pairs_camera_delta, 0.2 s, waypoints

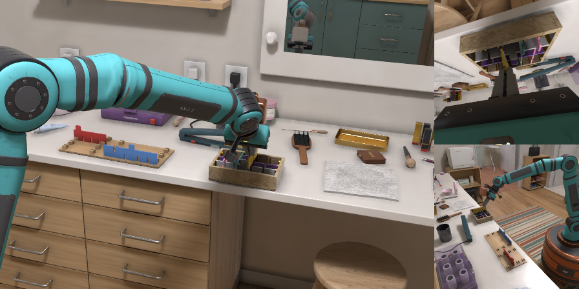R 91 17 1414, 15 44 89, -96 -15 24, 3. Camera 690, 3 -91 -41

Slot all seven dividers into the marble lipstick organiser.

position x=+0 y=+3 z=+3 rotation rx=-0.1 ry=+0.0 rz=+0.0 grip=-3
